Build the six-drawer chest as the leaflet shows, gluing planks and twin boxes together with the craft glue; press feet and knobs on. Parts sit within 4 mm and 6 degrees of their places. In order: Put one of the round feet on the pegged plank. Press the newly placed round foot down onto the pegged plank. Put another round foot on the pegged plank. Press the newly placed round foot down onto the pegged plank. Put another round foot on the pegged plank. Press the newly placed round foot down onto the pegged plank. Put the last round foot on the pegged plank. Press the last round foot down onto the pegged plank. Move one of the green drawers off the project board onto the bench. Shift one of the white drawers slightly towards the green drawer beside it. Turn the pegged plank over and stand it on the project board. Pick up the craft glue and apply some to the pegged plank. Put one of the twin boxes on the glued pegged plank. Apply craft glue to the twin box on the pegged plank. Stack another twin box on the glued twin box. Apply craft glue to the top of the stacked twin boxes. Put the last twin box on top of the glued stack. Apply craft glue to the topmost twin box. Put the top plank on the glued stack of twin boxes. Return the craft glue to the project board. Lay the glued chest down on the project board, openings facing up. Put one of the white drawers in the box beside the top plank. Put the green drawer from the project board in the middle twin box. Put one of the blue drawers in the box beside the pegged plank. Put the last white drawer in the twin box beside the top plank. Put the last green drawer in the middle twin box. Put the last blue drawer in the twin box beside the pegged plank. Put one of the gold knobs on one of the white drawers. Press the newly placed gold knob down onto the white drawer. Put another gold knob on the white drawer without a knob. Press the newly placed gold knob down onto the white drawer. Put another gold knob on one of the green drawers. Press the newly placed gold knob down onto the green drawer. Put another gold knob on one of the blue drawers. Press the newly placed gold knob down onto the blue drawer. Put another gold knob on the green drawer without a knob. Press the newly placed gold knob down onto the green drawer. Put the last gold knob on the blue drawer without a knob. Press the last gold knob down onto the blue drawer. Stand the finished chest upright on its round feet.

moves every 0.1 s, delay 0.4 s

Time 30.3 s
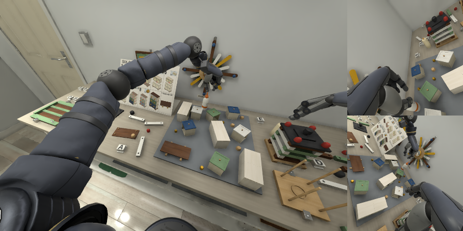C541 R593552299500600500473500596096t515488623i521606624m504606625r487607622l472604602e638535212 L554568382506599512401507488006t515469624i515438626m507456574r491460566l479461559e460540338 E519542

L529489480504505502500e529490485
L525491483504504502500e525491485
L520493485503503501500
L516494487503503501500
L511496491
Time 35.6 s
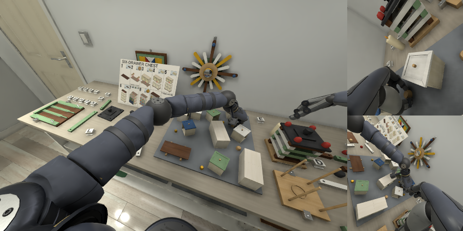C541 R593552299500600500473500596096t515488623i521606624m504606625r487607622l472604602e638535212 L588616367502597526400500507008t515470625i515438626m507456568r490460561l479461555e491560329 E519542

L453467512500494500500m500499498l500499499
L449470512499494500500r499499499l500499499e450478513
L451475510499494500500e451480508
L455479507500494500500e457484505
L455483505500495501500r500498499l500499499e458487502
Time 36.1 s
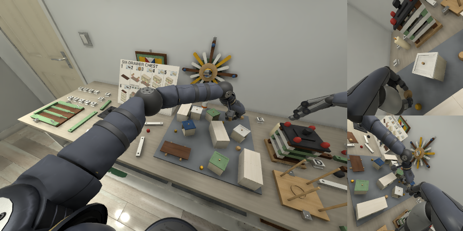C541 R593552299500600500473500596096t515488623i521606624m504606625r487607622l472604602e637535212 L579604369501596526400500503008t515470625i515438626m507456564r491459557l479460552e480552334 E519542

L453484505499495501500e456488499
L451488503499494500500
L452490502500494500500
L452493500500495501500
L453494499500495501500
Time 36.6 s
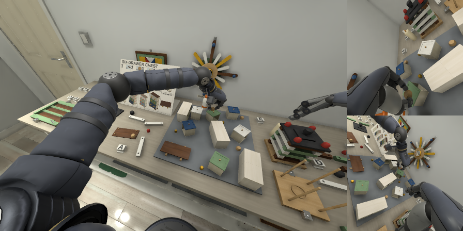C541 R593552299500600500473500596096t515488623i521606624m504606625r487607622l472604602e638535212 L554591374498596527400500492008t515470625i515438626m507455563r490458556l478458551e455542338 E519542

L451498497499494500500e456498487
L449500496499494500500e456499484
L451502495500495500500e458502482
L454506494500495501500e461504481
L451508492499495501500
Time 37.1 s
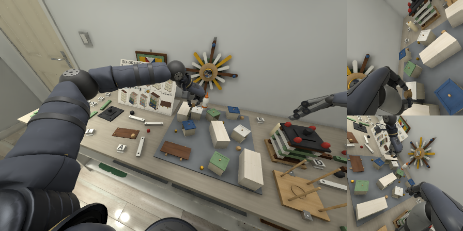C541 R593552299500600500473500596096t515488623i521606624m504606625r487607622l472604602e638535212 L530586375496596526401500483008t515470625i515438626m507455563r490457556l478458551e430540335 E519542

L448510490499495500500
L452512490500495500500
L457513490500495501500
L455516488499495501500
L449520486500495500500
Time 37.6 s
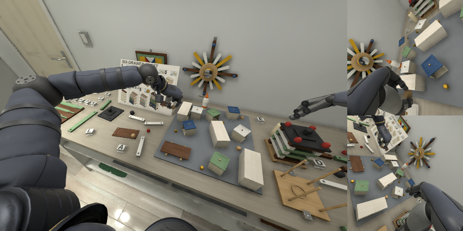C541 R593552299500600500473500596096t515488623i521606624m504606625r487607622l472604602e638535212 L504587373493596525404500473008t515470625i515438626m507455563r490457556l478458551e407541325 E519542

L445523483500495500500
L445525482500495501500
L454525485500495500500
L466526489499496500500
L481525494
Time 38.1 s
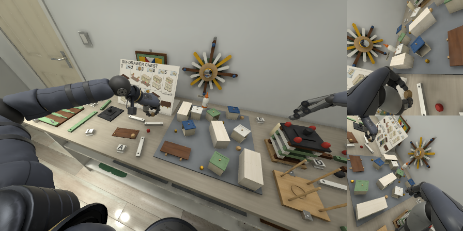C541 R593552299500600500473500596096t515488623i521606624m504606625r487607622l472604602e637535212 L474596366491597524407500463008t515470625i515438626m507455563r490457556l478458551e387548308 E519542

L493522498
L499513500
hold
hold
hold
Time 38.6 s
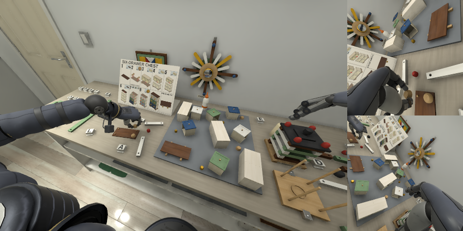C541 R593552299500600500473500596096t515488623i521606624m504606625r487607622l472604602e638535213 L453610359489597523410500456008t515470625i515438626m507455563r490457556l478458551e375553289 E519542

hold
L500503500502500499500
L501507499503500498500
L501508499
L500507499
L500505500
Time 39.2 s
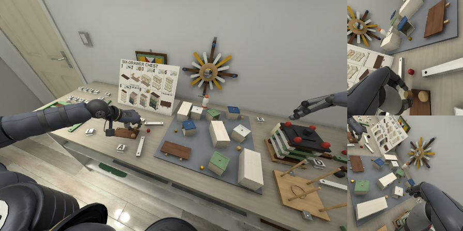C541 R593552299500600500473500596096t515488623i521606624m504606625r487607622l472604602e638535212 L453613359489597523410500456008t515470625i515438626m507455563r490457556l478458551e375553289 E519542

hold
hold
hold
Lt500496499i501505499
Lt499500500i500501500
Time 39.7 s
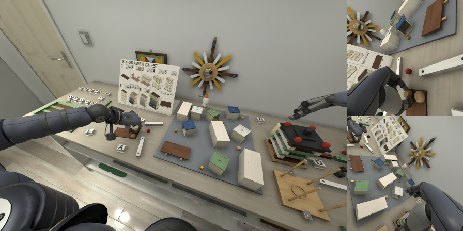C541 R593552299500600500473500596096t515488623i521606624m504606625r487607622l472604602e638535212 L453617359490596526410503456008t515470625i515438626m507455563r490457556l478458551e375554288 E519542

Lt500502500i500499500
Lt500503500i499497500
Lt501504500i500496500
Lt501505500i500493500m500500502r500501502l500501501
Lt500503500i500495500m500499504r500503503l501503503
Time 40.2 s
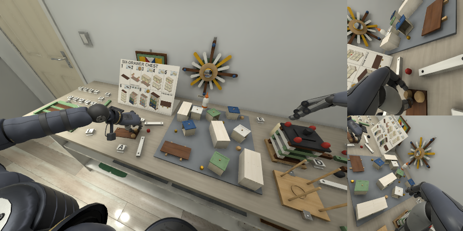C541 R593552299500600500473500596096t515488623i521606624m504606625r487607622l472604602e638535212 L453617359490596526410503456010t515471625i515437626m507455563r490457556l478458551e375554289 E519542

Li500498499m499500506r500502506l500501504
Lm499500506r500501504l500501503
Lt500499500l501501506
L500497500r500500502
L500493500m500500502r500500502
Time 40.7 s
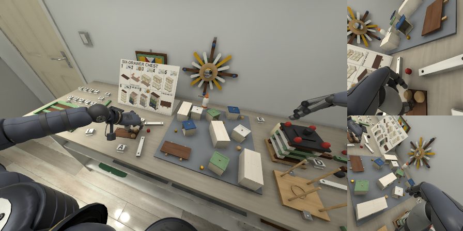C541 R593552299500600500473500596096t515488623i521606624m504606625r487607622l472604602e638535212 L453617359490596526410503456019t515476625i515430626m507455566r490459558l478460553e375554289 E519542

L499490501r500500502
L499488502r500500502
L500491502m500500501r500500502
L500496501r500500502
Lm500501501
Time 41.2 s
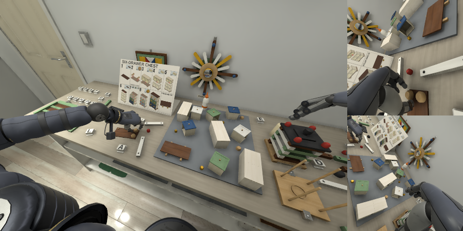C541 R593552299500600500473500596096t515488623i521606624m504606625r487607622l472604602e638535212 L453615359490596526410502456017t515475625i515430625m506455572r490460563l479461559e375554288 E519542

hold
Lt500494500i500504500m500501502
Lm500500501
Lt500494500i500504500
Lt500495500i500504500
Lt500495500i500504500
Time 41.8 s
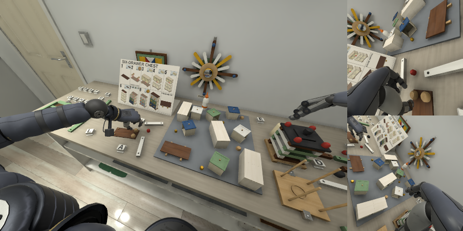C541 R593552299500600500473500596096t515488623i521606624m504606625r487607622l472604602e638535212 L453612360490596526410502456017t515475625i515430625m506456573r490460566l479461559e375554288 E519542

Lt499495500i500505500
Lt499495500i500505500
Lt500495500i501505500
Lt500495500i500505500
Lt500494500i500505500
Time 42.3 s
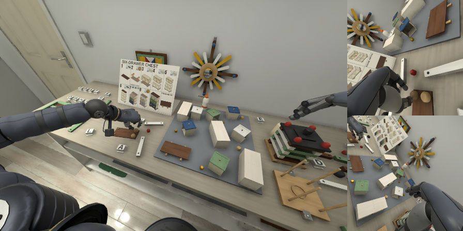C541 R593552299500600500473500596096t515488623i521606624m504606625r487607622l472604602e638535212 L453612360490596526410503456004t515466625i515437625m506456574r490460566l479461559e375554288 E519542

Li500505500
Li501505500
L500501500t501495498i501505498
L500503500t502483493i503516493m500500498r500500498l500500498
L500506500t502480491i503519491m500500497r500500497
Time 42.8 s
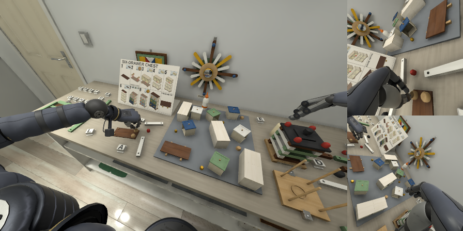C541 R593552299500600500473500596096t515488623i521606624m504606625r487607622l472604602e638535212 L453612360490596526410503456000t515459625i516444626m506456574r490460566l479461559e375554288 E519542

L500506500t501490496i502510496m500500497l501500497
L500506500t501497499i500504499m500500497r500500497l501499497
L499508500t501492497i499510497m500500497r500500497
L499510500t504478491i503523490m500500497r500500497l500500498
L499512500t506467482i506534480m500500497r500499497l500500498
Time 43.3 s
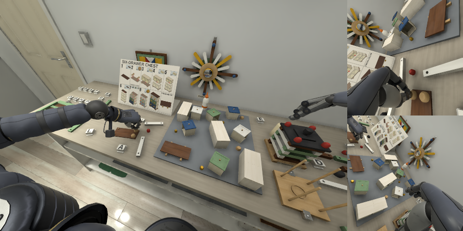C541 R593552299500600500473500596096t515488623i521606624m504606625r487607622l472604602e638535212 L453613360490596526410503456000t515455624i519447626m506456572r490460564l479461558e375554288 E519542

L498513501i507534480m500500497l500500498
Lt508468484i507532481m500500497r500499498l500499498
Lt508474488i505527485m500500497r499499498
Lt508479492i504521490m500499498l500499499
Lt509489496i502510495m501500500r500499500l500499500
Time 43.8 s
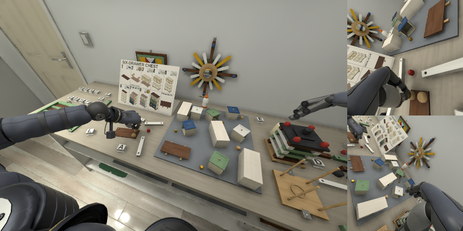C541 R593552299500600501473499596096t515488623i521606624m504606625r487607622l472604602e638535213 L453614360491596527410503457000t511454623i517448625m506456567r490459559l479460554e375554290 E519542

Lt508496500i500499501m500501501r500500501l500500501
Lt507500501i499495503m500502503r500500503l500501502
Lm500502503r500501503l500501503 E492500
Li499496502m500501504r500501503 E468500
Lm500501503l501500502 E437500
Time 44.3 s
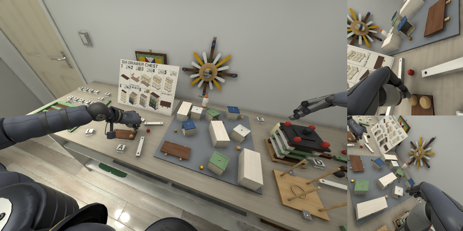C541 R593552299500600500473500596096t515488623i521606624m504606625r487607622l472604602e637535213 L453615360491596527410503457000t508448621i519459621m506454565r490458557l479459552e375554289 E519542

Lm500501503 E411500
Li500496502r500500501 E402500
Lt506498500 E414500
Lm500500502 E444500
Lt506498499i501496502
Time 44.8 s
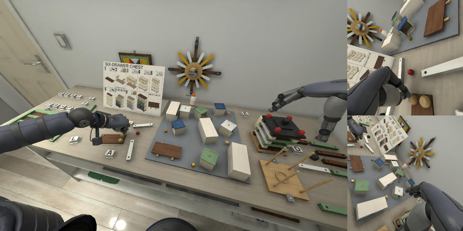C541 R585552308500600500463500593096t515488623i521606624m504606625r487607622l472604602e639535228 L440615354488596525415503447000t508451622i519458622m506456568r490459561l478460556e370554275 E513542

Lt505497499m500500502
hold
Li501495502
Lt504498499
Li501495502
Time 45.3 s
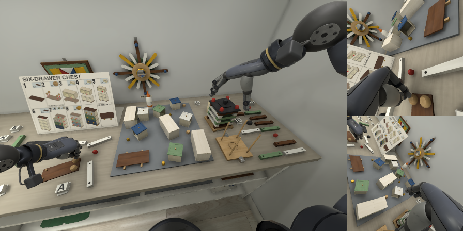C541 R549552335500600500429500571096t515488623i521606624m504606625r487607622l472604602e630535281 L397615320479596519443503418000t508451622i519458622m506456569r490459562l479460556e364554220 E490542

L499506498t503499500i501495503
L500494498t502503501i501492503m500500502r500500501l500501501
L502480499499500499500t502508502i501489504r500500502l500500502
L513463504502499497500t502520502i499481504m500501503l500501503
L525454507503498494500t502526502i499475503m500500503r500500502l500500502
